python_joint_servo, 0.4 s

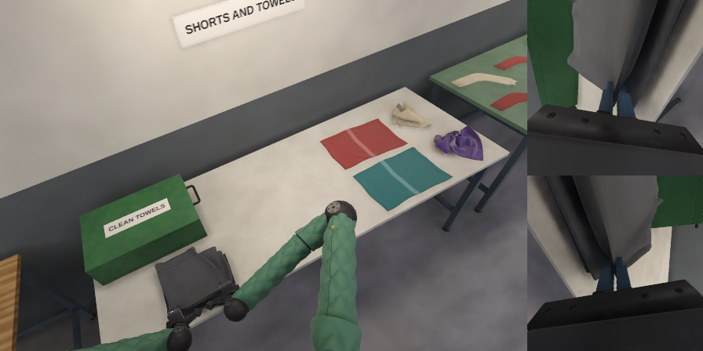R joints 86 43 -117 138 -165 86 19, 607 -109 57, 77 1 -64, 64 0 77, 6. L joints 83 42 -114 138 -165 88 18, 606 102 57, 77 0 -64, -64 0 -77, 8. Torso joints 671. Base. Camera 15 -147 1317, 63 -22 -75, -45 -89 -11
right.servo_j([1.497, 0.743, -2.038, 2.413, -2.881, 1.507, 0.333])
right.gripper.move(0.006)
left.servo_j([1.456, 0.732, -1.994, 2.408, -2.882, 1.542, 0.318])
left.gripper.move(0.008)
torso.move(0.671)
base.move(0.000, 0.000, 0.000)

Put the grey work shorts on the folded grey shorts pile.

right.servo_j([1.554, 0.720, -2.106, 2.428, -2.867, 1.507, 0.391])
right.gripper.move(0.004)
left.servo_j([1.507, 0.710, -2.057, 2.421, -2.868, 1.544, 0.373])
left.gripper.move(0.006)
